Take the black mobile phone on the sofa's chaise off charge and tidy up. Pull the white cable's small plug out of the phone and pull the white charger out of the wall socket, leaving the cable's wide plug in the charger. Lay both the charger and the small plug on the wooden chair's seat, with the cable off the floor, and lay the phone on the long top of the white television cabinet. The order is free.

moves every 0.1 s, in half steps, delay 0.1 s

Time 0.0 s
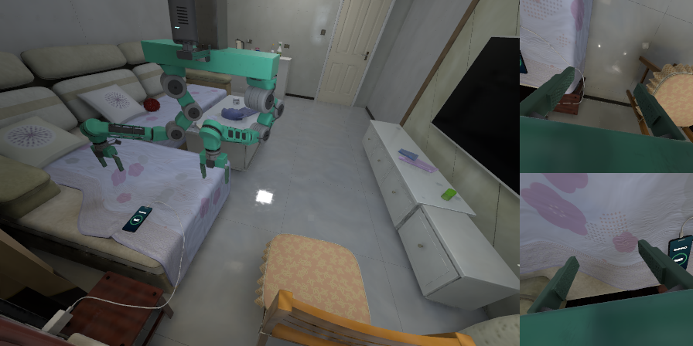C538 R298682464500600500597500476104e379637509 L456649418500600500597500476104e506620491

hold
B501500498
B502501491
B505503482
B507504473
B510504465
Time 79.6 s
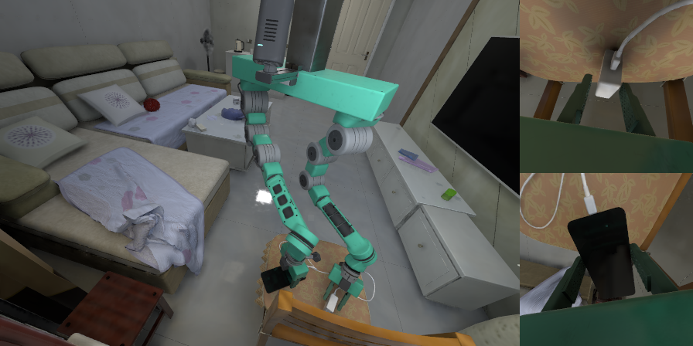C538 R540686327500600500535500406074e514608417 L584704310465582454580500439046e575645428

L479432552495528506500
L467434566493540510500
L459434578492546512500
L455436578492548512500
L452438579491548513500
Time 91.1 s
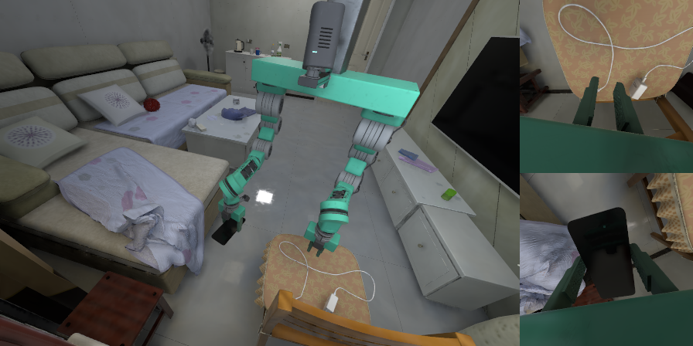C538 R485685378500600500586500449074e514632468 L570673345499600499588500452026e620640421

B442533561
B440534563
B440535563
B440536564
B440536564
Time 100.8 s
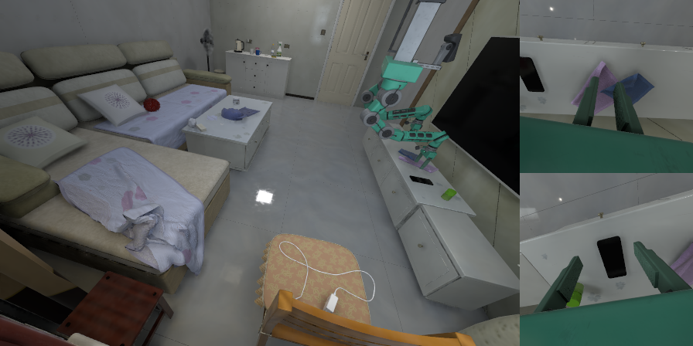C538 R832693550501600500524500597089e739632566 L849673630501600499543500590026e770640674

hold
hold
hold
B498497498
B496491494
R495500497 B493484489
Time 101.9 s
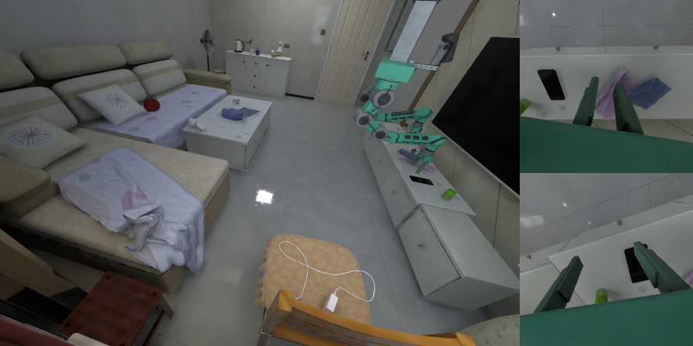C538 R812693533500600500531500595089e722632557 L835673611501600499550500587026e761640663

B475452465
B474448462
B472444460
B470441458
B469440457
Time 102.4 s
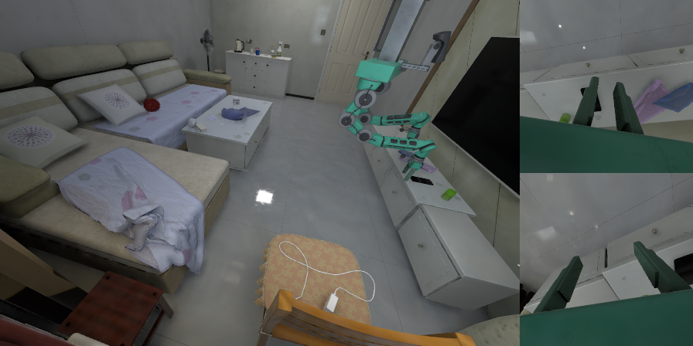C538 R773693507500600500544500590089e689632543 L806673580501600499562500579026e741640643

B467437455
B467437454
B468438455
B467437454
B468438455
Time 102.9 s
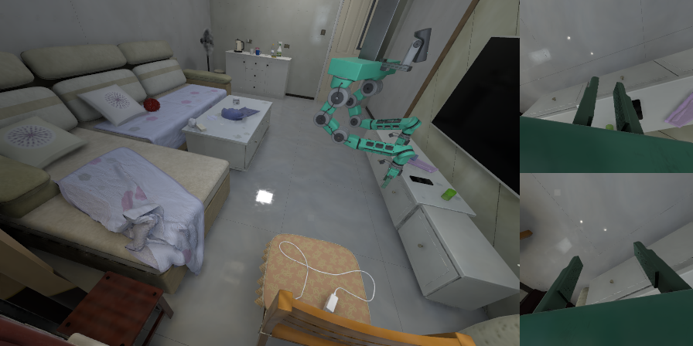C538 R720693482500600500559500581089e644632533 L766673549501600499574500567026e713640623

B469439456
B470442459
B472445461
B474449463
B476453466
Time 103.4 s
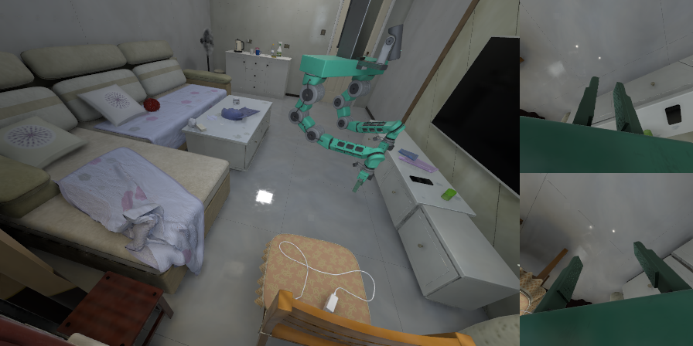C538 R667693468500600500571500570089e600632530 L723673527501600499584500554026e683640608

B479457470
B482462473
B484468477
B487474481
B490479485
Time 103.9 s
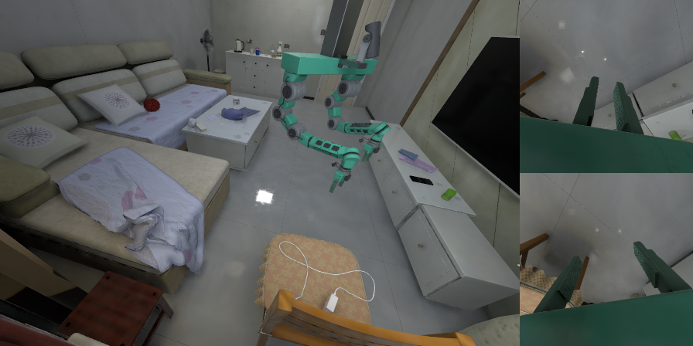C538 R632693464500600500578500562089e570632533 L694673516501600499589500545026e661640600

B493486490
B496493495
B499497498
B502495497
B503488493
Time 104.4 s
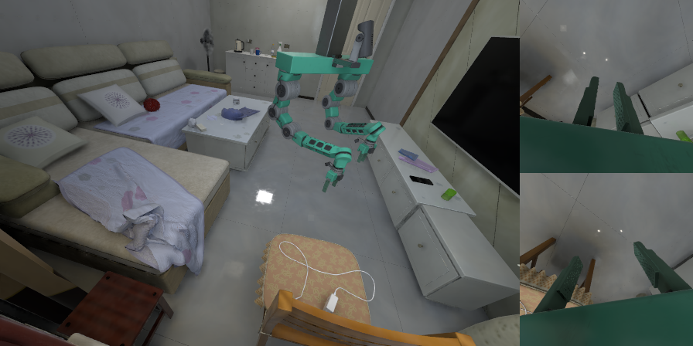C538 R623693463500600500580500560089e561632534 L686673514501600499591500542026e654640599

B504481488
B505474484
B507468481
B508462478
B509457474
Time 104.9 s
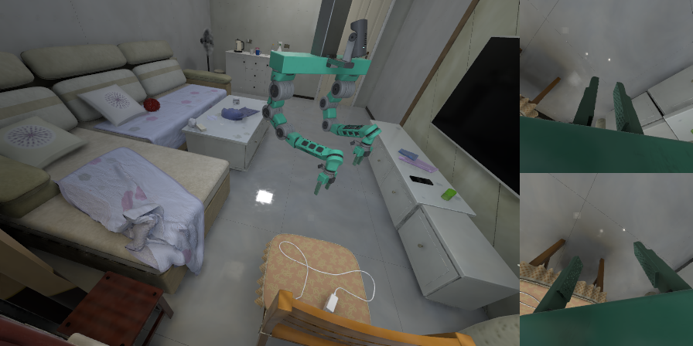C538 R606693455500600500583500556089e549632530 L672673502500600499593500537026e646640589

B510452471
B511447468
B511443465
B511439463
B512436461
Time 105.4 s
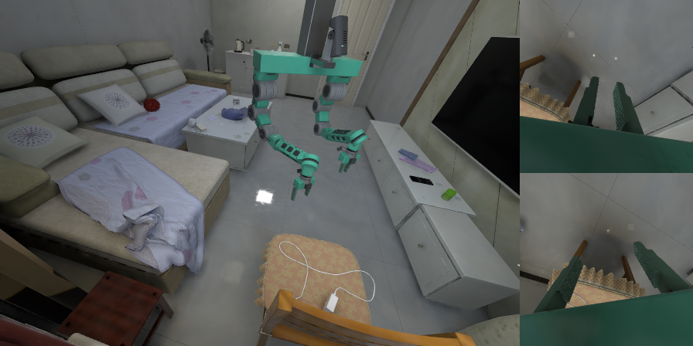C538 R567693438500600500589500545089e521632520 L638673477500600499597500526026e624640569

B513434460
B513432458
B513431458
B514429457
B514430458
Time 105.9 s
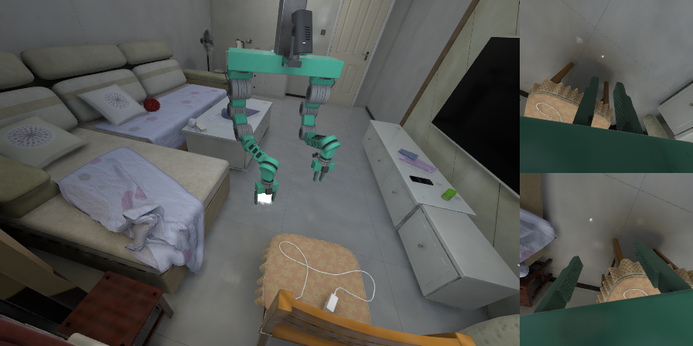C538 R514693425500600500595500531089e482632514 L590673452500600499599500510026e591640545

B513431458
B512432459
B512433460
B513436461
B512439463
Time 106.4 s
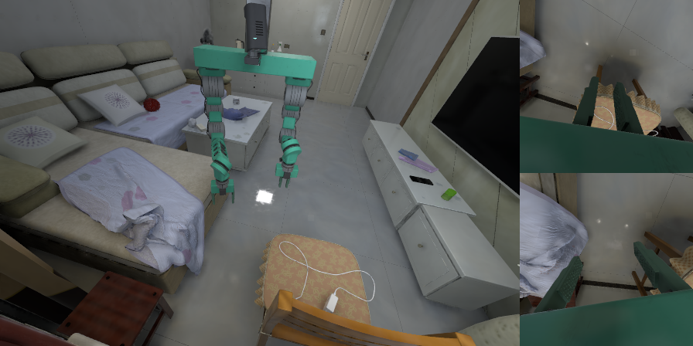C538 R458693421500600500599500515089e441632513 L538673435500600499600500495026e553640527

B511443465
B510447468
B510452471
B509456473
B508462477
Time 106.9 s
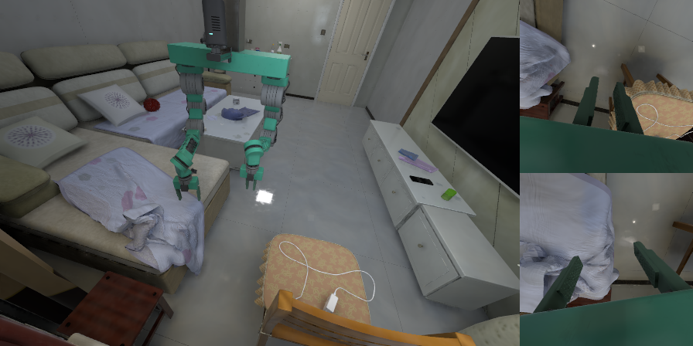C538 R415693424500600500600500503089e408632517 L496673428500600499598500482026e521640516

B507468481
B506474484
B504481488
B503489492
B502497496
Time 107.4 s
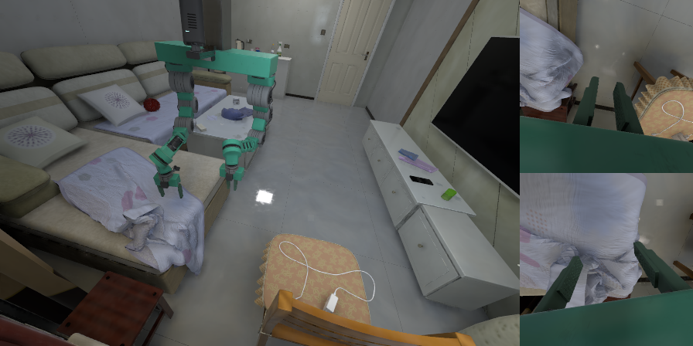C538 R393693427500600500600500496089e390632521 L474673426500600499597500476026e503640512

hold
hold
hold
hold
hold
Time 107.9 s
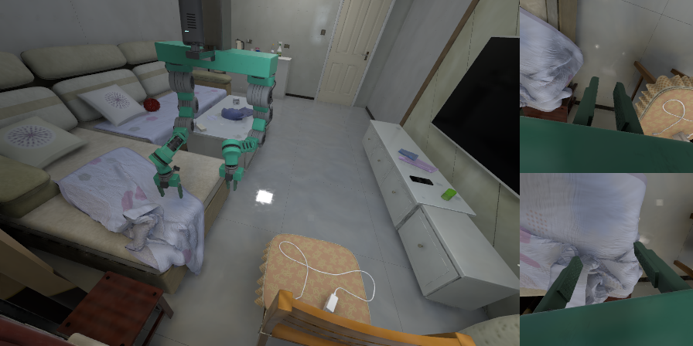C538 R393693427500600500600500496089e390632521 L474673426500600499597500475026e502640512

hold
hold
hold
hold
hold
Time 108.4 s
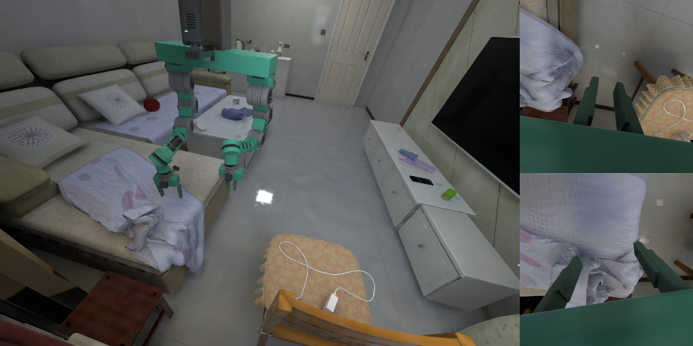C538 R393693427500600500600500496089e389632521 L474673426500600499597500475026e502640512

R488498505499506502481
R472498511497516501500
R446496520494530504500
R421492528491542505500
R407490534490550506500
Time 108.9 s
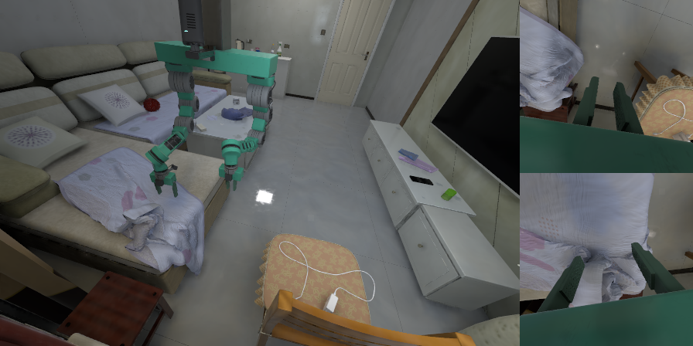C538 R385692430498600497598501481078e389633525 L474673426500600499597500475026e502640512

R400490540490554506500
R398490539490554506500
R397490541492554507500
R395492544491556509500
R397494550492556512500
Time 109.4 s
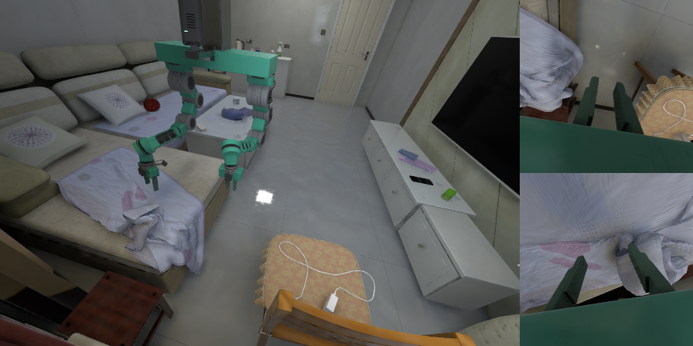C538 R359690440490599491578502438070e387633536 L474673426500600499597500475026e502640512

R397496554494556513500
R398496557494556513500
R398498561496556513500
R400498567496554516500
R403500570498554517500
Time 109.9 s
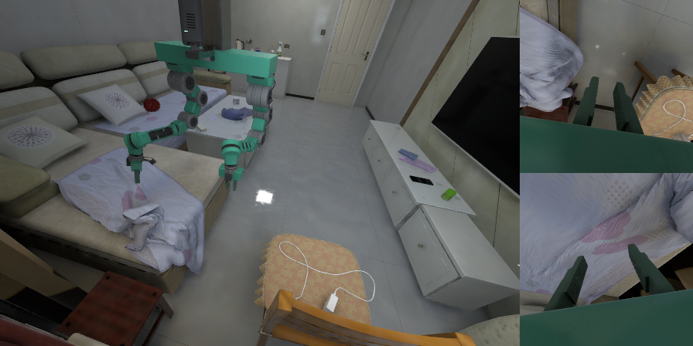C538 R333689455476597495538504407070e389633543 L474673426500600499597500475026e502640512

R405502574498554517500
R408504577500552518500
R408504577502552519500
R409504580503552517500
R411504581503552517500
